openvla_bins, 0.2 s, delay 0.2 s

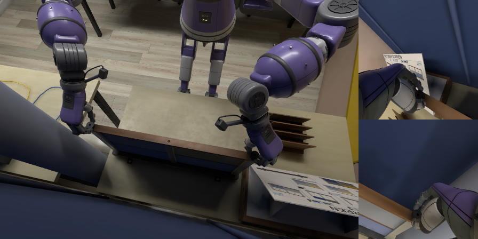R -289 15 653, 4 42 91, -30 87 -38, 16, tips 15 32 123, 24 64 124, 6 63 125, -10 40 63. L 221 103 591, 4 41 91, -68 -65 33, 17, tips 17 -32 124, 24 -64 125, 6 -64 124, -10 -40 62. Base. Camera 1657, -4 -42 -91

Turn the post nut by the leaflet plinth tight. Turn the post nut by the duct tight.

128 129 128 130 154 186 3 128 124 130 128 130 130 128 130 129 128 128 127 128 128 128 131 159 194 6 127 130 128 128 127 129 127 127 129 128 128 127 128 128 128
